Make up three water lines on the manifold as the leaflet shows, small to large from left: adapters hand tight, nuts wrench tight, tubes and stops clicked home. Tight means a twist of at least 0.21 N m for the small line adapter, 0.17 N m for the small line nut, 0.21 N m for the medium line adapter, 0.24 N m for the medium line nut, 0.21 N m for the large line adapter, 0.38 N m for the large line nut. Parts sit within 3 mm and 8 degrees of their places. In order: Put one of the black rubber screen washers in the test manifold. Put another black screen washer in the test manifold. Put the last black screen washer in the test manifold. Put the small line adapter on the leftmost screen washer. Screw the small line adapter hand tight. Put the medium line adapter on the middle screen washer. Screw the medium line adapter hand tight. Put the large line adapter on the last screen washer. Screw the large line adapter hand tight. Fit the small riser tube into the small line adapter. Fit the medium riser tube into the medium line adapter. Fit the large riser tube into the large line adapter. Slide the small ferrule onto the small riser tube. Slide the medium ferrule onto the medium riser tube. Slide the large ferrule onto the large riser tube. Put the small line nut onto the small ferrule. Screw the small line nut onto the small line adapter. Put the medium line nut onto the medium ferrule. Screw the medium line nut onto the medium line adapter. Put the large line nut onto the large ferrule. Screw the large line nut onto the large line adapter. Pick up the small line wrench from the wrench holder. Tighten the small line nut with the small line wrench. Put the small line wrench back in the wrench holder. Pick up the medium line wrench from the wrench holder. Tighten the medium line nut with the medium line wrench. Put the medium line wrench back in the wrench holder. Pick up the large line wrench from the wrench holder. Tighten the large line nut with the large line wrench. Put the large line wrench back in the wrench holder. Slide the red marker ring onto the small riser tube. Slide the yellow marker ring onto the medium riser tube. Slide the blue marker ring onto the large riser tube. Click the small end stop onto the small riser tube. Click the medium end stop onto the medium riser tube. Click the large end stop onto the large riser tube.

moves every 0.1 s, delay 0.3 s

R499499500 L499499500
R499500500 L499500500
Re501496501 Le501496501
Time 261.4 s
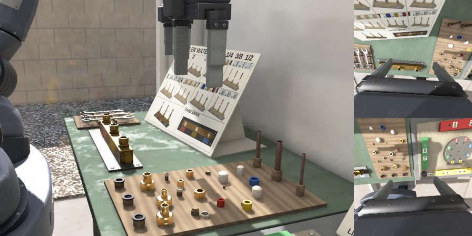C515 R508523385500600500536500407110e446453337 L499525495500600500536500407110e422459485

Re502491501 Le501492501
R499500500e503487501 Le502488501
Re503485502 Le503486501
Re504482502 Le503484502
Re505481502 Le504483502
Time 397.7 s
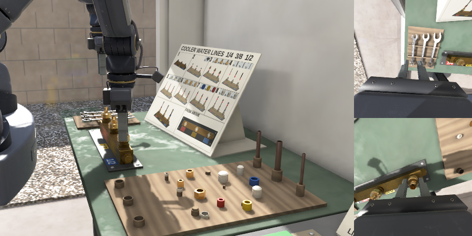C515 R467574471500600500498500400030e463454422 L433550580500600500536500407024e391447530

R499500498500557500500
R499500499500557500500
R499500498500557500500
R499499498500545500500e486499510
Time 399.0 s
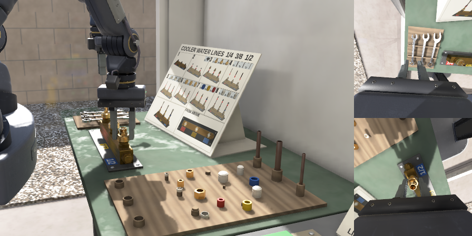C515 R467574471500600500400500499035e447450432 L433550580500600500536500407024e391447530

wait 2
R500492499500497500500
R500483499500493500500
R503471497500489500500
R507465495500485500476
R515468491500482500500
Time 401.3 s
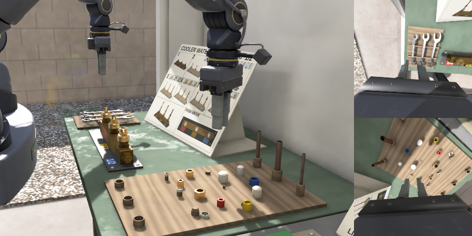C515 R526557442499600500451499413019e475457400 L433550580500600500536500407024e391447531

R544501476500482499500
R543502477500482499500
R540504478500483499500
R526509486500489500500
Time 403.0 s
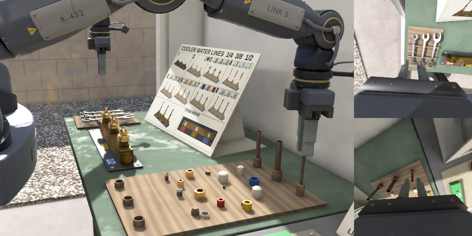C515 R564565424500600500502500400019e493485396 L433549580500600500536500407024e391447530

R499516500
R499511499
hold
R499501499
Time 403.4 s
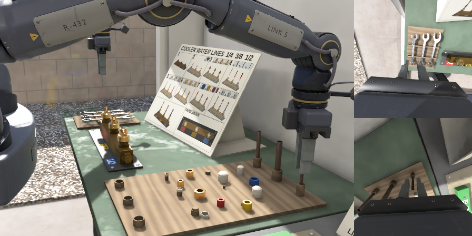C515 R564575424500600500502500400019e494490396 L433550580500600500536500407024e391447530

R499499499500500500481
hold
hold
hold
R499500499
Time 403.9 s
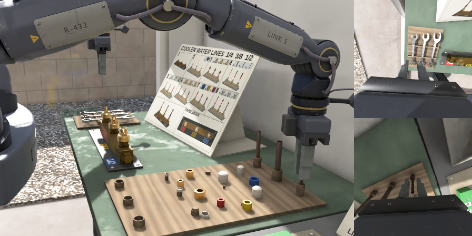C515 R564577424500600500502500400019e495492397 L433549580500600500536500407024e391447530

hold
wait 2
R499491499
R499480499
R498464500
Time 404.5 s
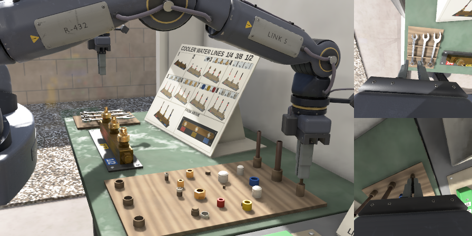C515 R564577424500600500502500400005e495492397 L433549580500600500536500407024e391447530

R495453503
R486453512500499500500
R475461521500498500500
R464476530500498500500
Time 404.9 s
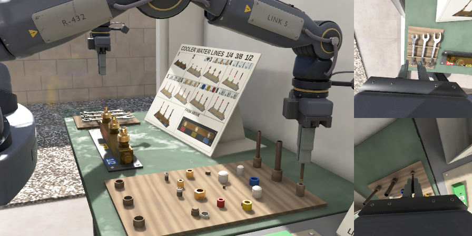C515 R563566424500600500502500400005e493487396 L433549580500600500536500407024e391447530

R459490535500498501500e485475506
R457496538500497501500e486480507
R458497536500497500500
R457497537501497500500
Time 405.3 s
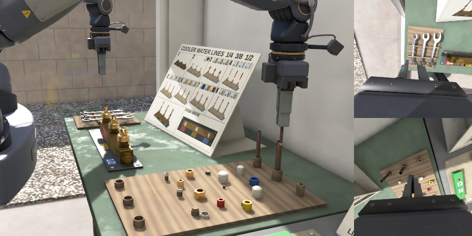C515 R551553434500600500504500400005e487472397 L433549580500600500536500407024e391447530

R456497537
R457497537500498500500
R457497538500497500500
R458497536500497501500
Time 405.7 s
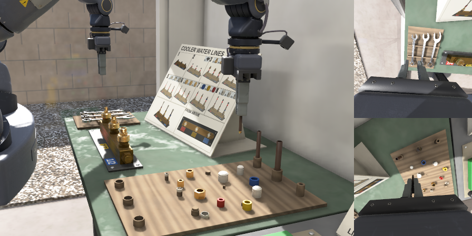C515 R533552450500600500509500400005e480463401 L433550580500600500536500407024e391447530

R458497536500497501500
R457497537500497500500
R457498537501497500500
R457497537501497500500
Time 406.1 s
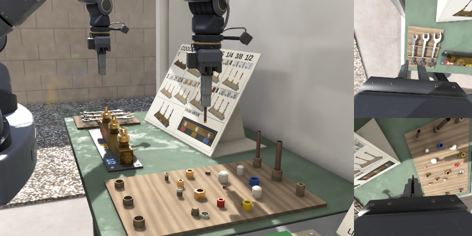C515 R515550467500600500512500401005e474458408 L433550580500600500536500407024e391447530

R457497537500497500500
R457497536500497500500
R456497537
R458497536501498500500e487505524
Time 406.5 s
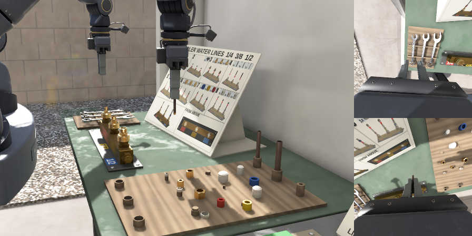C515 R497550483500600500517500401005e467456418 L433550580500600500536500407024e391447530

R459497536501497500500
R458497536500497500500
R457497537500497500500
R457497536501497500500
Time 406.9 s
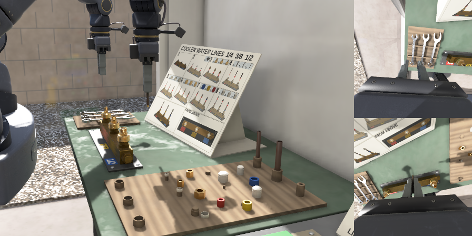C515 R478549499500600500520500402005e461457428 L432550580500600500536500407024e391447530

R457497536501497500500
R458498536500497500500
R462501532500498500500
R475507521
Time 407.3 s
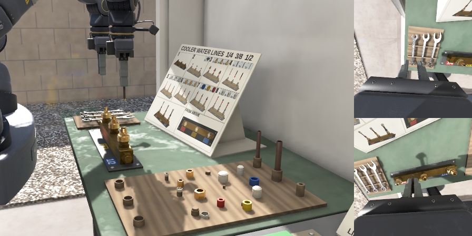C515 R460548515500600500524500403005e452460440 L433550580500600500536500407024e391447530

R487512510501499500500
R497510502
hold
hold
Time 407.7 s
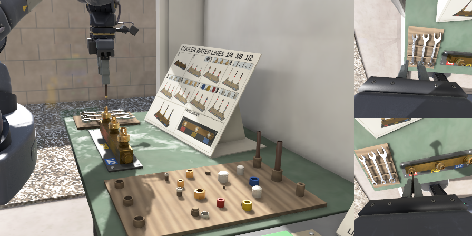C515 R446550527500600499527499404005e443467451 L432550581500600500536500407024e391447530

R499499499
R499500499
R499504499
R499508498
R499510498
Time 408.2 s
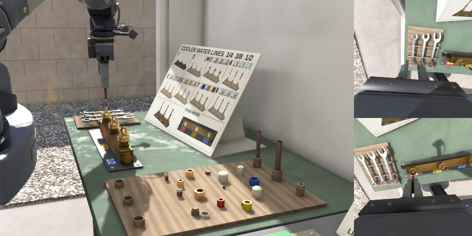C515 R446552527500600500528500404005e443468452 L433550580500600500536500407024e391447530

R499509499
R499508499
R500508499
R500508499
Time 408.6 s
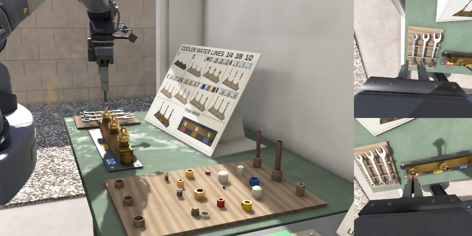C515 R446555527500600500528500404005e443469453 L433550580500600500536500407024e391447530

R499507499
R499504498
hold
hold
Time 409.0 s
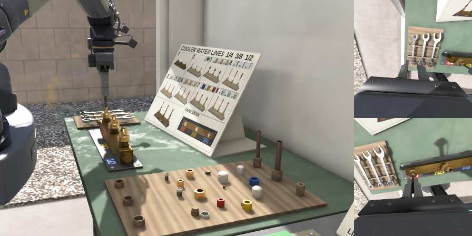C515 R446558527500600500527500404005e443471454 L433550580500600500536500407024e391447530

R499501499
R499499499
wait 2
R499500499
R499501499500500500515
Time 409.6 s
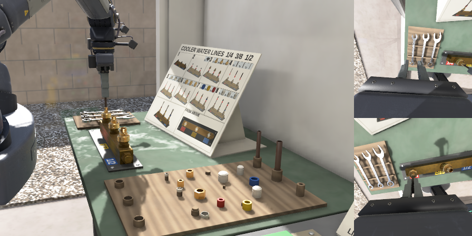C515 R446559527500600500527500404005e443471454 L433550580500600500536500407024e391447530

R499502499500500500514
hold
hold
hold
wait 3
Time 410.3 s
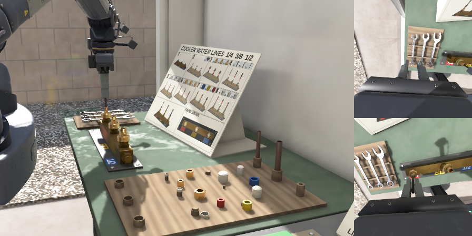C515 R446559527500600500528500404016e443472454 L433550580500600500536500407024e391447530

hold
R500491498500498500500
R500481498500496500500
R500465498500493500500
R501455496500490500506
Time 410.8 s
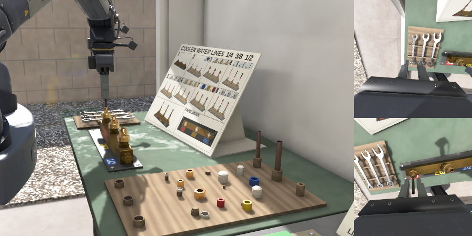C515 R446559527500600500528500404019e443472454 L433550580500600500536500407024e391447530

R510457486500486500500e510483482
R519466474500484500500
R528483464500485500497
R532497459500487500500
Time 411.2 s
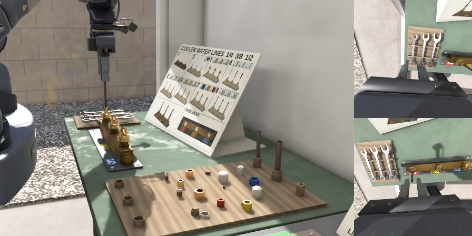C515 R446544526500600500540500408019e443467451 L432550580500600500536500407024e391447530

R533506457500488500500
R534507456500488500507
R533507456500488500500
R534507456499488500500
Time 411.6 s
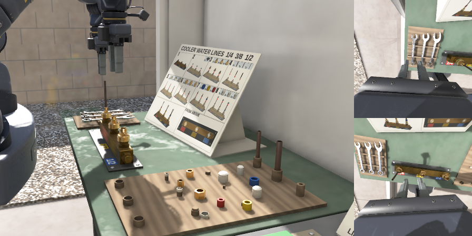C515 R459539511500600500558500419025e451458438 L433550580500600499536500407024e391447530

R533507458499488500500
R533507457500488500500
R533507457500488500500
R534507456500488500500
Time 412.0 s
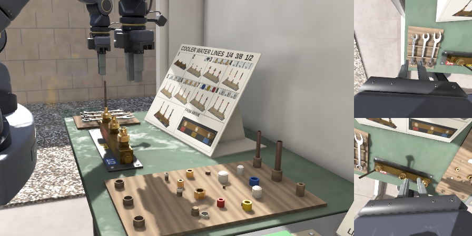C515 R474542493500600500572500431022e460453423 L433550580500600499536500407024e391447530

R533507458500489500500e515503469
R534507457500488500500
R535507458500488500500
R538507461499488499500
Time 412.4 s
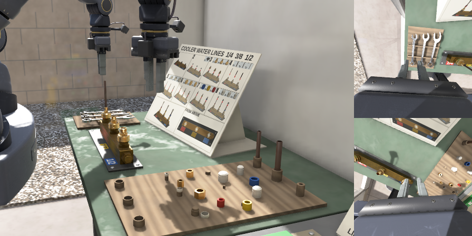C515 R489545475500600500583501445022e467452410 L433550580500600499536500407024e391447530

R543509470499487499500
R548510481500486500500
R550510493500487500500
R552510501500488500500
